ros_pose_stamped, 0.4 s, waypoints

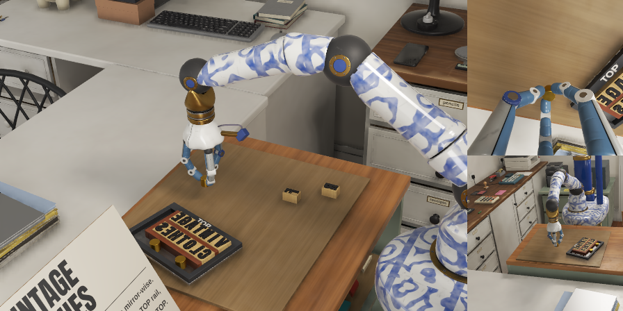R 653 16 69, -1 -2 -100, 24 97 -2, 15, tips 0 -9 147, 16 10 147, -16 10 147. Base. Camera -111 1139 988, 44 -72 -54, -87 -50 -5
pose: {position: {x: 0.6529, y: 0.0156, z: 0.0687}, orientation: {x: -0.122, y: -0.992, z: 0.010, w: 0.005}}
gripper: {position: 0.0155}
thumb: {thumb_x: 0.0000, thumb_y: -0.0090, thumb_z: 0.1467}
index: {index_x: 0.0162, index_y: 0.0102, index_z: 0.1475}
middle: {middle_x: -0.0160, middle_y: 0.0103, middle_z: 0.1472}
base: {forward: 0.0000, left: 0.0000, turn_left: 0.000}

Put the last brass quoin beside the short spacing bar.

pose: {position: {x: 0.6773, y: 0.1001, z: 0.0685}, orientation: {x: 0.326, y: -0.945, z: 0.008, w: -0.035}}
gripper: {position: 0.0007}
thumb: {thumb_x: 0.0000, thumb_y: -0.0020, thumb_z: 0.1433}
index: {index_x: 0.0037, index_y: 0.0049, index_z: 0.1416}
middle: {middle_x: -0.0040, middle_y: 0.0057, middle_z: 0.1416}
